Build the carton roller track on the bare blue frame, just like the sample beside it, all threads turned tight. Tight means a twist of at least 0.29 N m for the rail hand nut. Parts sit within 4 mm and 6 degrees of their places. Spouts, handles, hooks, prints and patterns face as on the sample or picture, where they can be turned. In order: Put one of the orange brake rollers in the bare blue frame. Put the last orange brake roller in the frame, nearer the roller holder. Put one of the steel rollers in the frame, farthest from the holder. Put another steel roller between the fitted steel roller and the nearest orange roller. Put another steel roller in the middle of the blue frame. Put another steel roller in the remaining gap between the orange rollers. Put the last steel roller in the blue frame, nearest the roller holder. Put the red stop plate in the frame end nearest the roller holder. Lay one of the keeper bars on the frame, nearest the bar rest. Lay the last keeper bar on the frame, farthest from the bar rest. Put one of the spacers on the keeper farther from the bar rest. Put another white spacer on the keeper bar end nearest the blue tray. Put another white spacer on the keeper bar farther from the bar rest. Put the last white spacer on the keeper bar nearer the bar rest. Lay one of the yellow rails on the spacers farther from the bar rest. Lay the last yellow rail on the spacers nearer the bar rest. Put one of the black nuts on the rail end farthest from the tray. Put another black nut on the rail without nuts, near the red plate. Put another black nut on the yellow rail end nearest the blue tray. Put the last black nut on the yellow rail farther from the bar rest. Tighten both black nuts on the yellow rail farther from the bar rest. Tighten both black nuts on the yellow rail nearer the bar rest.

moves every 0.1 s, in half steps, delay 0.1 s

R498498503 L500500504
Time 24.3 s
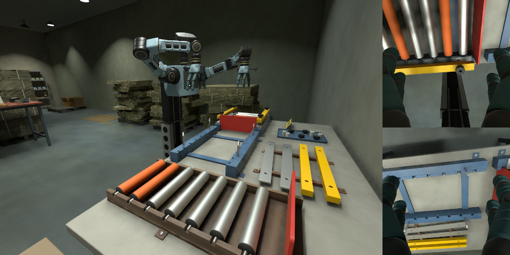C517 R509517510500600500559500580112t519434631i519566631m481566631r481434631e432462509 L593519556500600501441500419112t519566631i519434631m481434631r481566631e588477631

B502498500
B507492498
B514484496
L499500494 B521476494
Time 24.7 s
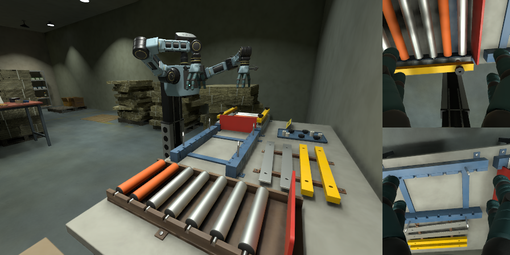C517 R508517507500600500560500580112t519434631i519566631m481566631r481434631e432462505 L593519553500600500441500420112t519566631i519434631m481434631r481566631e588477626

B527469493
B532463492
R498502496 B537457491
B540453489
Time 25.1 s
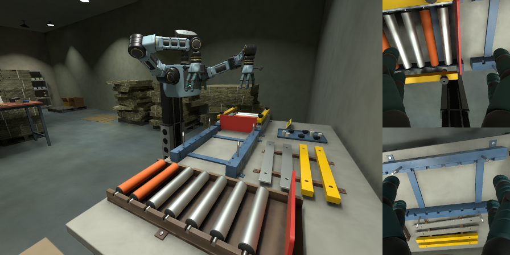C517 R508517485500600500562500579112t519434631i519566631m481566631r481434631e431462486 L593520528500600501439500421112t519566631i519434631m481434631r481566631e590477603

B543450488
B544448488
B545448488
B544449488
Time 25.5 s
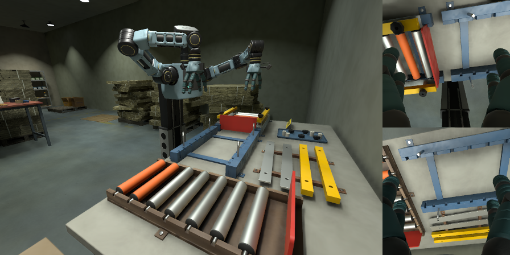C517 R505518455500600500564500577112t519434631i519566631m481566631r481434631e428462459 L592520495500600501436500423112t519566631i519434631m481434631r481566631e591477571

B543451489
B540453490
B536458491
B531464491
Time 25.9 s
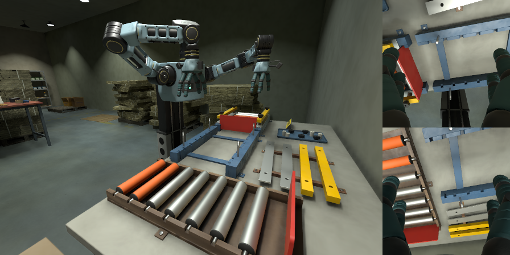C517 R502518430500600500566500575112t519434631i519566631m481566631r481434631e425462440 L590520468500600501434501425112t519566631i519434631m481434631r481566631e591477548

B526471493
B520478495
B513485497
B506493498
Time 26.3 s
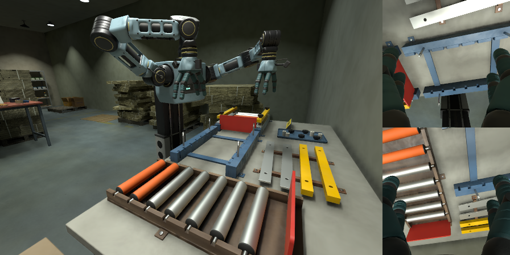C517 R499518413500600500568500573112t519434631i519566631m481566631r481434631e423462422 L588520449500600501432501426112t519566631i519434631m481434631r481566631e592477526

hold
hold
hold
hold
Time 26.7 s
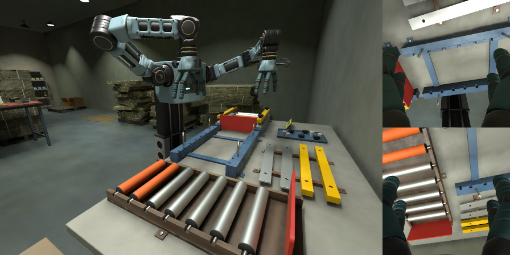C517 R499517415500600500568500573112t519434631i519566631m481566631r481434631e423462422 L588519450500600500432500426112t519566631i519434631m481434631r481566631e591477525

hold
R495504497500496500500t500509500i500491500m500491500r500509500 L503502511500498500500t500490500i500510500m500510500r500490500
R489508498500490500500t500512500i500488500m500488500r500512500 L505502526500494500500t500488500i500512500m500512500r500488500
R484514499500482500500t500511500i500489500m500489500r500511500 L509502543500490500500t500489500i500511500m500511500r500489500
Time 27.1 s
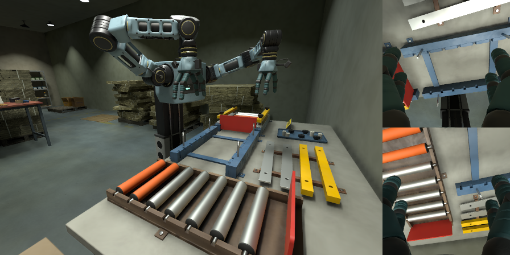C517 R499518413500600500567500574106t519439632i519561632m481561632r481439632e423462421 L588520450500600501433501426106t519560632i519439632m481439632r481561632e591477525

R479520496500476500500t500511499i500490499m500490499r500510499 L511504554500486500500t500489500i500511500m500511500r500489500
R470530488500468500500t500511500i500489500m500489500r500511500 L517506564500484500500t500489500i500511500m500511500r500489500
R462536481498462499500t500511500i500489500m500489500r500511500 L519508573500482500500t500489500i500511500m500511500r500489500
R458542481497456501500t500512500i500488500m500488500r500512500 L521508581500480500500t500489500i500511500m500511500r500489500
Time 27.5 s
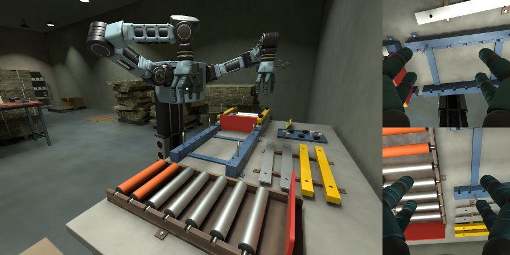C517 R494523411500600501553499585075t519455631i519546631m481546631r481454631e418470419 L591521460500600500440500420075t519545631i519454631m481454631r481546631e596478536

R455544482497454501500t500512500i500489500m500489500r500511500 L522510586500476500500t500489500i500511500m500511500r500489500
R457544483499452502500t500510500i500489500m500489500r500511500e472620481 L523510592500476500500t500489500i500511500m500511500r500489500
R457544483499452502500t500505500i500496500m500496500r500504500e487668476 L523510592502476501500t500494500i500511500m500511500r500489500
R458546481499452502500t500503500i500495500m500495500r500505500e505694484 L523510592502476501500t500495500i500505500m500505500r500495500
